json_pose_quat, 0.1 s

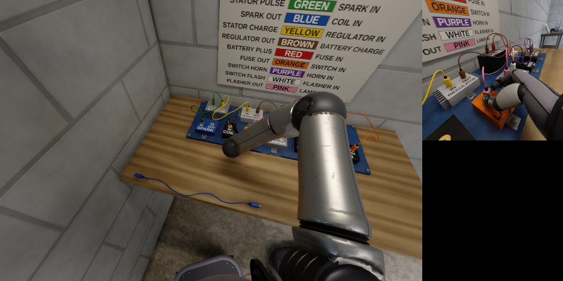R 571 -309 55, 80 -22 -56, -23 -97 5, 1, tips 13 30 104, 14 50 105, 6 38 52, -9 36 47. Base. Head -14 52. Camera 125 -21 616, 60 -15 -78, -25 -97 0
{"arm": {"position": [0.571, -0.309, 0.055], "rotation": [0.077, 0.877, -0.093, 0.465], "gripper": 0.001, "thumb": [0.013, 0.030, 0.104], "index": [0.014, 0.050, 0.105], "middle": [0.006, 0.038, 0.052], "ring": [-0.009, 0.036, 0.047]}, "base": [0.000, 0.000, 0.000], "head": [-0.248, 0.899]}

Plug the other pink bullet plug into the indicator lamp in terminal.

{"arm": {"position": [0.571, -0.308, 0.049], "rotation": [0.088, 0.878, -0.087, 0.463], "gripper": 0.000, "thumb": [0.013, 0.044, 0.099], "index": [0.016, 0.033, 0.098], "middle": [0.006, 0.038, 0.053], "ring": [-0.009, 0.037, 0.047]}}
